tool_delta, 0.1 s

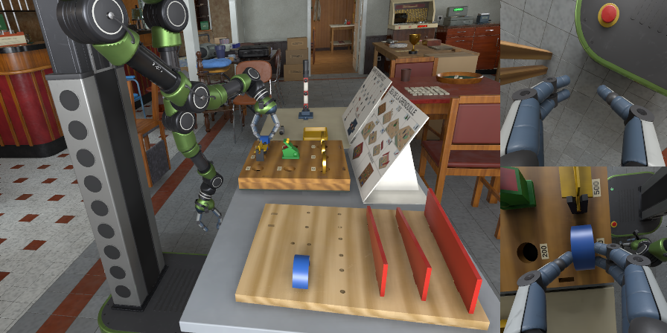R 30 450 1313, -8 94 -34, -98 -2 17, 26, tips 0 -22 145, 12 22 146, -12 22 146. L -241 904 1366, 19 97 -15, -97 17 -18, 40, tips 0 29 146, 12 -28 147, -12 -28 147. Base. Camera 1284, -3 40 91, 100 7 0

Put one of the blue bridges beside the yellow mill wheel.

R498500505500500500485t500518494i500484494m500483495 L500500500500500500501t500500500i500500500m500500500 B500500500
